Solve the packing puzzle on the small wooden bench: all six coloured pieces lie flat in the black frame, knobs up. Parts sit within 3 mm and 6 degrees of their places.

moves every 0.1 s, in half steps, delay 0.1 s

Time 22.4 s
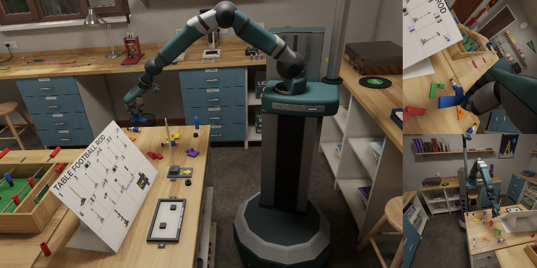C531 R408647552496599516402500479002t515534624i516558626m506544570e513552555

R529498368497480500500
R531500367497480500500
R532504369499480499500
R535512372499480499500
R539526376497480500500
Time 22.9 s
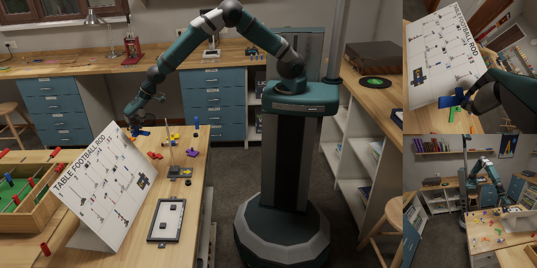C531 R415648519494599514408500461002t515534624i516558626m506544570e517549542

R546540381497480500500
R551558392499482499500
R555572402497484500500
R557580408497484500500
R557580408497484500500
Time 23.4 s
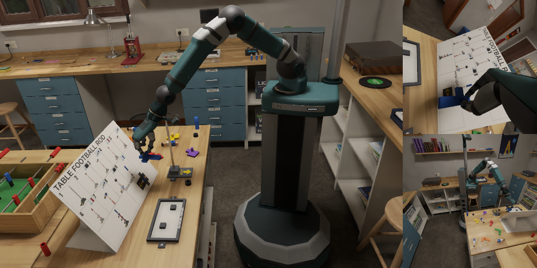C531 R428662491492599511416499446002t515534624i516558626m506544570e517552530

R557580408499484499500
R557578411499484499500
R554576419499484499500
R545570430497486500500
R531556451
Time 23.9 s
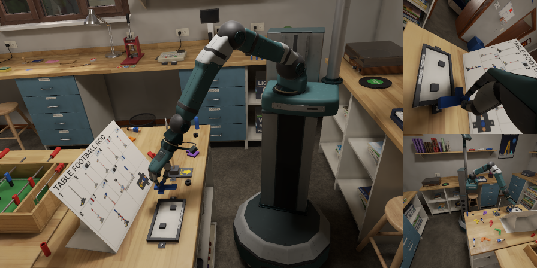C531 R441682469492599510424500435002t515534624i516558626m506544570e516563517

R519542470499496501500
R511524488500498500500
hold
hold
hold
hold
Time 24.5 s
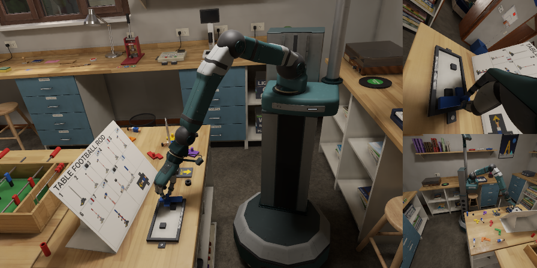C531 R445690463491599509426499432002t515534624i516558626m506544570e515569512

R499506499499502501500
R499510499496502501500
R499510499
R500506500
R500506500
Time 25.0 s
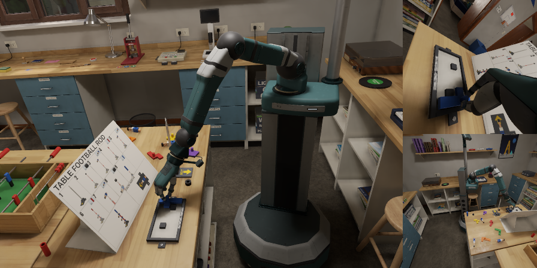C531 R445692463491599507426498433002t515534624i516558626m506544570e514570511

R500506500500500500500
R500506500
R500504500
R503506503
R504508504
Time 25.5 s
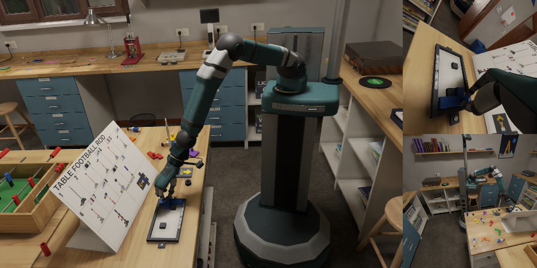C531 R445693463491599507426498433002t515534624i516558626m506544570e514571511

R503510503
R500508500
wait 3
Rt500501500i500498499
Rt500499500i500499500
Rt500498500i500502500
Rt500496500i499504500
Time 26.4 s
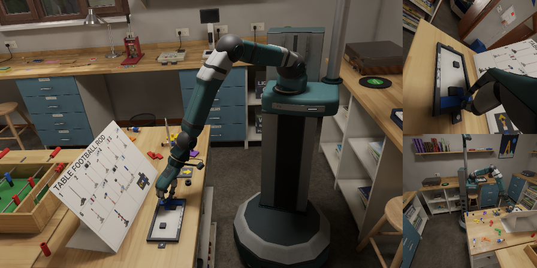C531 R445695463491599507426498433003t515534624i516559626m506544570e513572511

Rt500494500i499508499m500500501
Rt500497500i499506499m500500502
Ri500503500m500500502
Rt501500500m500500502
Rm500500502
R500498500m500500502
R500486500m500500502
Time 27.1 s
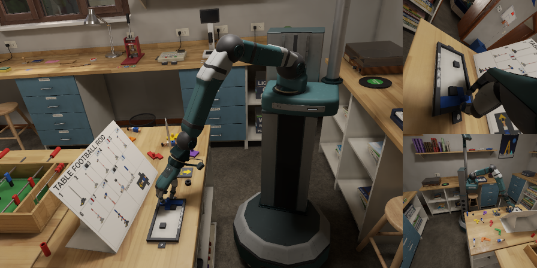C531 R445695463491599507426498433011t515529624i515566626m506544572e513572511

R501466501
R512448519500500503500
R529440550503498506500
R543448580505496509500
R553466600509496510500
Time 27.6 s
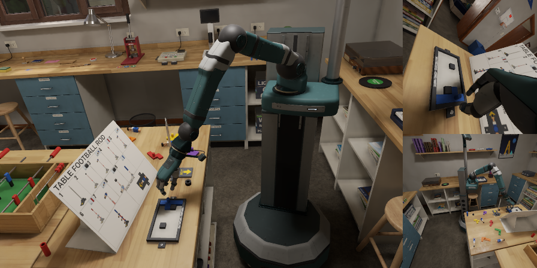C531 R448685468488599507426496433011t515529624i515565626m506544574e517563514

R557482611509496510500
R556488616511498512500
R545492621511500512500
R525494626512504511500
R502498628514508512500
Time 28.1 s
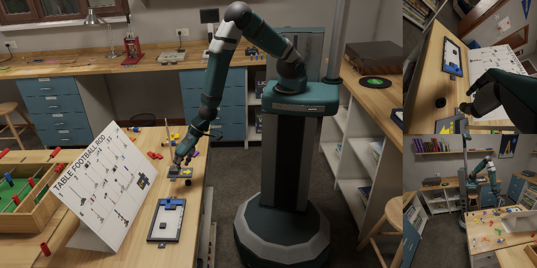C531 R461679496477596515428493431011t515529624i515565626m506544574e523548526

R481500628514510512500
R468500629515512511500
R462502628515514511500
R461502630515514511500
R461502630517512509500
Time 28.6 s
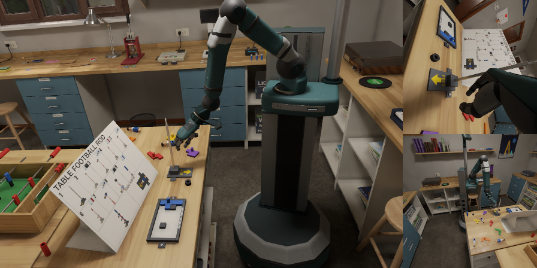C531 R457678528469591528423493437011t515529624i515565626m506544574e519547541

R461502630518512508500
R461502630518512508500
R462502628518512508500
R461502630519512507500
R464516621518510505500
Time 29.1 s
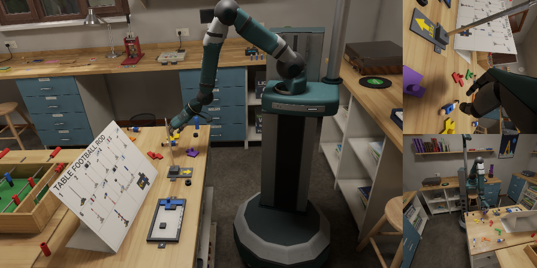C531 R447679561467583544417496445011t515529624i515565626m506544574e515550555

R469540606517508504500
R476556578512506505500
R488558540
R496544514
R500522503
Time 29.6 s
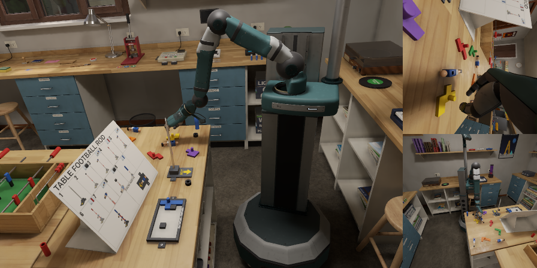C531 R441688584467576556414499450011t515529624i515565626m506544574e507561567

hold
hold
hold
hold
R500512500
R500526500t500504500i500495500
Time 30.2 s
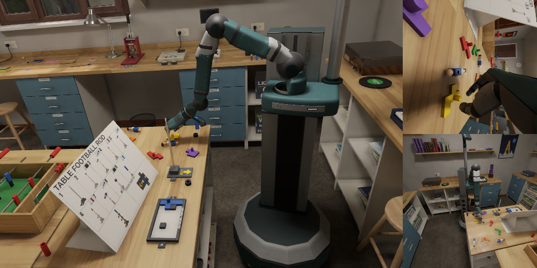C531 R440691584467576556414499450011t515529624i515565626m506544574e506564567

R500530500
R500526500i501494500
R500514500t500503500i501494500
Rt500503500i501494500
Rt500499500i500498499
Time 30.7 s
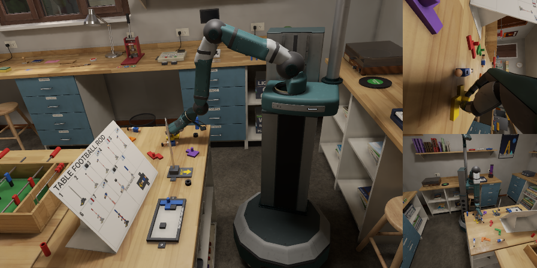C531 R440697584467576556414499450004t516533624i516559626m506544574e503569568

R500500500499500499500t500502499i500496498m500500499
R499498501490508492500t500503499m500500497
R497496503479516489500t500505499
R496496504471526486500m500500497
R494496505464534484500m500500498
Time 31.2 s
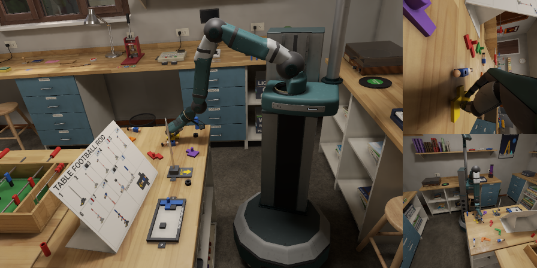C531 R440697584473581552411500455003t515533624i516557625m507544572e504568568

R494496505460540485500t501503499m500500498
R495496507458544489500
R495496507459548494500
R498496507462548497500
R498498507463550501500
